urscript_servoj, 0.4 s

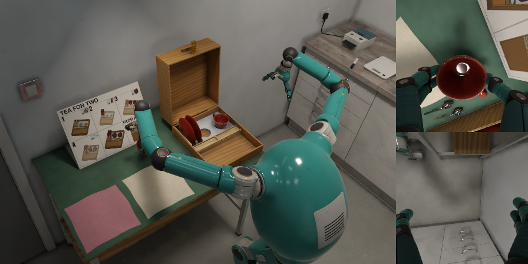R joints 82 91 -28 103 98 -107 36, 485 -380 208, 12 1 -99, 99 0 12, 126, tips 0 -91 135, 12 89 136, -12 90 136. L joints 105 67 -69 64 -88 93 -13, 631 352 93, 1 0 -100, 83 -56 0, 73, tips 0 46 145, 12 -43 147, -12 -45 147. Torso joints 384. Base. Camera -502 963 1446, 55 -46 -70, -60 -80 5
servoj([1.4378, 1.5861, -0.4854, 1.7950, 1.7087, -1.8648, 0.6320]) # right
rq_move(0) # right
set_thumb([0.000, -0.091, 0.135]) # right
set_index([0.012, 0.089, 0.136]) # right
set_middle([-0.012, 0.090, 0.136]) # right
servoj([1.8350, 1.1649, -1.1974, 1.1141, -1.5277, 1.6313, -0.2243]) # left
rq_move(108) # left
set_thumb([0.000, 0.046, 0.145]) # left
set_index([0.012, -0.043, 0.147]) # left
set_middle([-0.012, -0.045, 0.147]) # left
set_torso([0.384])
set_base([0.000, 0.000, 0.0000])

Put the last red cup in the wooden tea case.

servoj([1.4365, 1.5869, -0.4852, 1.7951, 1.7093, -1.8640, 0.6314]) # right
set_thumb([0.000, -0.092, 0.134]) # right
set_index([0.012, 0.090, 0.136]) # right
servoj([2.0039, 1.1461, -1.1767, 1.0231, -1.5211, 1.8109, -0.1403]) # left
rq_move(137) # left
set_thumb([0.000, 0.035, 0.145]) # left
set_index([0.012, -0.032, 0.146]) # left
set_middle([-0.012, -0.035, 0.146]) # left
